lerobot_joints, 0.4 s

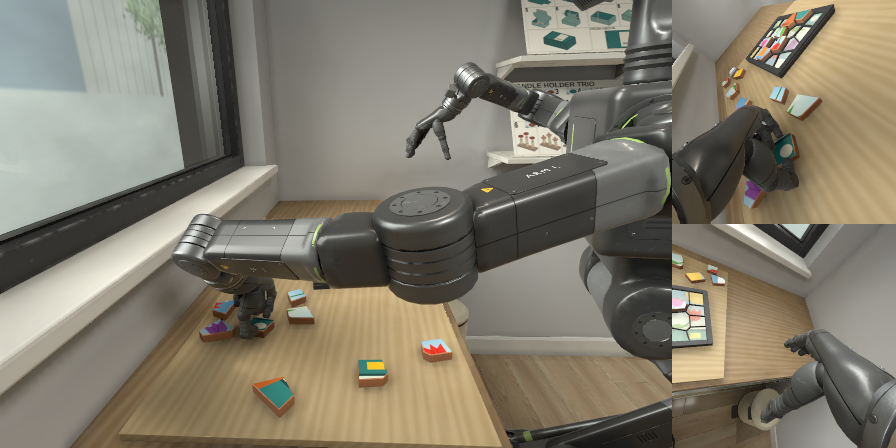R joints 128 80 -101 131 -104 88 -116, 394 -336 256, -1 0 -100, 97 -26 -1, 96, tips 15 -12 123, 21 106 124, 4 106 125, -13 107 122, -28 104 102. L joints 77 36 -77 44 116 -75 -84, 595 278 20, 0 0 -100, -12 99 0, 21, tips 17 -21 107, 17 -71 108, 6 -44 72, -10 -40 64, -21 -39 58. Torso joints 260. Base. Camera 254 754 395, 35 -88 -31, -93 -36 -3
{"right_j1.pos": 127.9, "right_j2.pos": 80.2, "right_j3.pos": -100.8, "right_j4.pos": 130.7, "right_j5.pos": -104.2, "right_j6.pos": 87.7, "right_j7.pos": -116.1, "right_grip.pos": 100, "right_thumb_x.pos": 14.9, "right_thumb_y.pos": -12.0, "right_thumb_z.pos": 123.1, "right_index_x.pos": 21.1, "right_index_y.pos": 105.6, "right_index_z.pos": 124.2, "right_middle_x.pos": 4.0, "right_middle_y.pos": 106.3, "right_middle_z.pos": 125.3, "right_ring_x.pos": -12.5, "right_ring_y.pos": 106.7, "right_ring_z.pos": 121.6, "right_little_x.pos": -28.1, "right_little_y.pos": 104.4, "right_little_z.pos": 102.2, "left_j1.pos": 77.1, "left_j2.pos": 36.1, "left_j3.pos": -77.2, "left_j4.pos": 43.8, "left_j5.pos": 115.8, "left_j6.pos": -75.1, "left_j7.pos": -83.7, "left_grip.pos": 22, "left_thumb_x.pos": 16.7, "left_thumb_y.pos": -20.7, "left_thumb_z.pos": 106.8, "left_index_x.pos": 17.0, "left_index_y.pos": -70.5, "left_index_z.pos": 107.8, "left_middle_x.pos": 6.2, "left_middle_y.pos": -43.7, "left_middle_z.pos": 72.0, "left_ring_x.pos": -9.9, "left_ring_y.pos": -40.0, "left_ring_z.pos": 64.1, "left_little_x.pos": -21.0, "left_little_y.pos": -39.0, "left_little_z.pos": 57.9, "t1.pos": 259.7, "forward.pos": 0.0, "left.pos": 0.0, "turn_left.pos": 0.0}

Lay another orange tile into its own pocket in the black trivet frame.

{"right_j1.pos": 127.9, "right_j2.pos": 80.2, "right_j3.pos": -100.8, "right_j4.pos": 130.8, "right_j5.pos": -104.2, "right_j6.pos": 87.8, "right_j7.pos": -116.1, "right_grip.pos": 100, "right_thumb_x.pos": 14.9, "right_thumb_y.pos": -12.0, "right_thumb_z.pos": 123.1, "right_index_x.pos": 21.1, "right_index_y.pos": 105.6, "right_index_z.pos": 124.2, "right_middle_x.pos": 3.9, "right_middle_y.pos": 106.3, "right_middle_z.pos": 125.3, "right_ring_x.pos": -12.6, "right_ring_y.pos": 106.7, "right_ring_z.pos": 121.6, "right_little_x.pos": -28.2, "right_little_y.pos": 104.3, "right_little_z.pos": 102.2, "left_j1.pos": 81.1, "left_j2.pos": 42.4, "left_j3.pos": -79.5, "left_j4.pos": 58.4, "left_j5.pos": 115.0, "left_j6.pos": -70.4, "left_j7.pos": -68.8, "left_grip.pos": 7, "left_thumb_x.pos": 16.5, "left_thumb_y.pos": -25.4, "left_thumb_z.pos": 104.8, "left_index_x.pos": 17.9, "left_index_y.pos": -64.8, "left_index_z.pos": 105.7, "left_middle_x.pos": 6.3, "left_middle_y.pos": -43.7, "left_middle_z.pos": 68.1, "left_ring_x.pos": -9.8, "left_ring_y.pos": -39.9, "left_ring_z.pos": 59.9, "left_little_x.pos": -20.3, "left_little_y.pos": -39.0, "left_little_z.pos": 54.1, "t1.pos": 259.7, "forward.pos": -0.1, "left.pos": -0.1, "turn_left.pos": 0.0}
